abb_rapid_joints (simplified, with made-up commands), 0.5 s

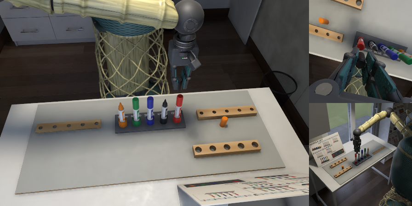R joints 111 29 72 112 105 76 -90, 642 9 215, 0 1 -100, -20 -98 -1, 19. Torso joints 661. Camera 1170 -267 781, -61 22 -76, 32 95 2
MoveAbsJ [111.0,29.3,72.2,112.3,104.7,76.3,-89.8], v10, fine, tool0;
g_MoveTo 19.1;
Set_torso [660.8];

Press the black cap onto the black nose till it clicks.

MoveAbsJ [110.8,33.9,70.3,113.4,103.3,76.3,-93.2], v150, fine, tool0;
g_MoveTo 0.0;
